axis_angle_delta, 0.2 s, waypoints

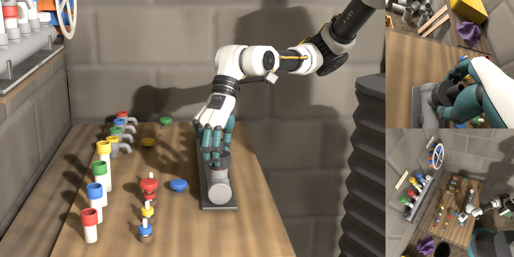R 354 -291 130, -1 2 -100, 81 59 0, 44, tips 15 16 125, 23 75 125, 6 76 125, -10 43 56, -22 41 51. Base. Camera 831 610 552, -39 -86 -33, -91 42 0

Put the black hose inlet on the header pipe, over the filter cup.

position: 0.0 0.0 -0.5; gripper: 3.0; thumb: 0.1 1.8 -0.3; index: -0.1 -1.0 -0.2; middle: 0.0 -0.9 -0.3; ring: 0.0 -0.1 0.0; little: 0.0 0.0 0.0
base: 0.0 0.0 0.0
